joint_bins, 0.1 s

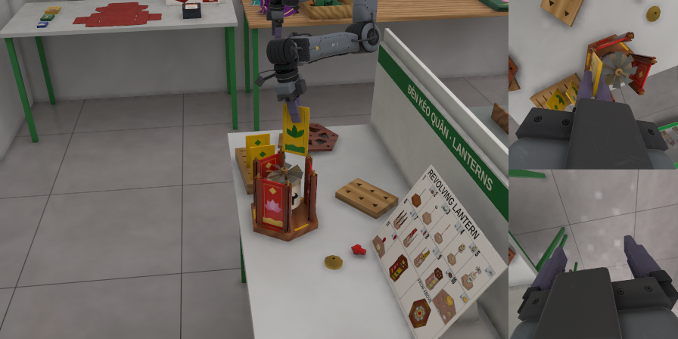R joints -23 17 -15 121 67 -100 -46, 260 -293 268, 0 0 -100, 0 -100 0, 94. L joints 2 24 30 87 18 -109 96, 326 625 327, -22 14 -97, 54 84 0, 8. Torso joints 744. Base. Camera 597 2077 1080, -8 -84 -54, -99 10 -2

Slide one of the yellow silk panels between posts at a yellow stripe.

128 128 128 128 128 128 128 255 128 127 128 127 128 130 128 16 128 128 128 128
